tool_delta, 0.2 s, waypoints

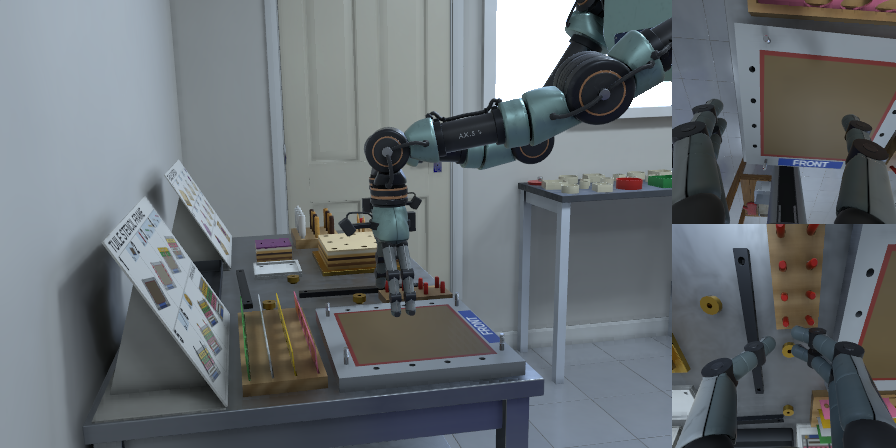R 95 352 1373, 0 100 0, 17 0 -99, 16, tips 0 -18 145, 12 16 146, -12 16 146. L 80 322 1018, 0 100 0, -17 0 99, 126, tips 0 75 145, 12 -74 147, -12 -74 147. Base. Camera 450, -1 20 98, 100 3 0

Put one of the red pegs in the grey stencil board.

R498501525500499501501t500500500i500500501m500500501 L500500500500500500500
